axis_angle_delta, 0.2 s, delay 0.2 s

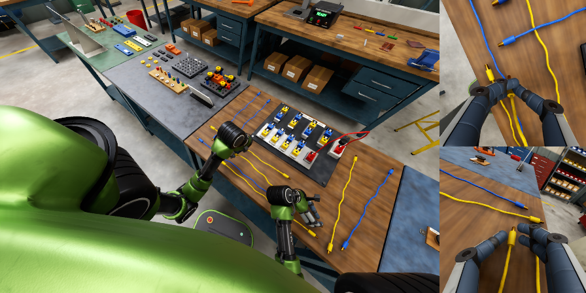R 294 -336 29, -28 -85 -44, -92 10 38, 17, tips 0 -18 145, 12 16 146, -12 16 147. L 440 79 82, 5 14 -99, 71 -70 -7, 0, tips 0 8 144, 12 1 143, -12 -14 147. Base. Head 22 59. Camera 94 25 719, 47 19 -86, 37 -93 0

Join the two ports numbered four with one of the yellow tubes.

right position: 0.0 0.0 -1.6; rotation: 0.99 -0.08 0.13 0.1; gripper: 1.7; thumb: 0.0 0.0 0.0; index: 0.0 0.0 0.0; middle: 0.0 0.0 0.0
left position: 0.0 0.0 0.0; thumb: 0.0 -0.9 -0.4; index: 0.0 0.3 -0.2; middle: 0.0 1.8 -0.7
base: 0.0 0.0 0.0
